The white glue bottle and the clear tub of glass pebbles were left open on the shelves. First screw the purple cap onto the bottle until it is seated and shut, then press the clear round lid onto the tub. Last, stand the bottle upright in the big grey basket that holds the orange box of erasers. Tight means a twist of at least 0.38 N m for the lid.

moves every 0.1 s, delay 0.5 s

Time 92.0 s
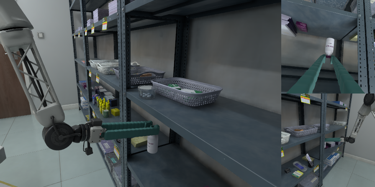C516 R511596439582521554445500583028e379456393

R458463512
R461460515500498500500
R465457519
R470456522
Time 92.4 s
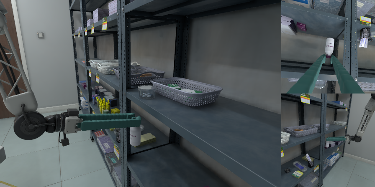C516 R492586438581521555444500583028e363444392

R474455525
R477454527
R480454529
R482455530
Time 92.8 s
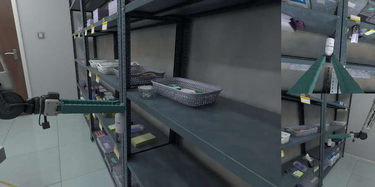C516 R472569443580521556443500582028e342430397

R484455532
R485455534
R486455535
R488456535501500500500
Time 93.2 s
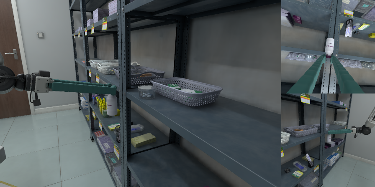C516 R462550454580521556443500582028e316419407

R491456536
R494456537
R498456537
R504458537
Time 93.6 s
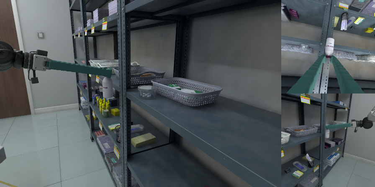C516 R455532468580522556443500582028e290412416

R513461538501500499500
R522466538
R532474537
R539484536
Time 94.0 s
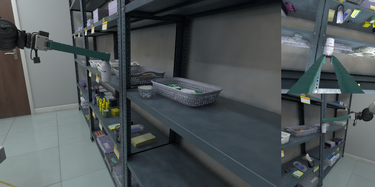C516 R452514483580522555444500583028e269410419

R544496534
R543502530
R539507525
R531509520
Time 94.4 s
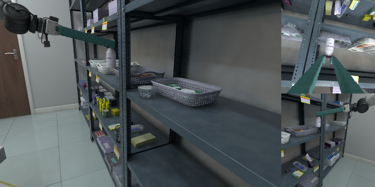C516 R458498499581522554444500583028e263409419

R523510515
R516508510
R508504504
hold
